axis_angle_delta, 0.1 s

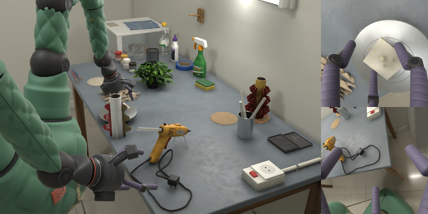R 436 -38 1000, 45 75 -48, 86 -51 1, 102. L 70 613 833, 23 27 -93, 36 -92 -17, 69. Camera 736 -713 1574, -31 83 -46, 94 35 0

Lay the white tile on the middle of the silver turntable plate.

right position: 0.0 0.0 0.0; rotation: 0.62 -0.77 -0.13 0.1
left position: -1.9 0.0 -1.1; rotation: 0.03 0.15 0.99 4.2; gripper: 6.0
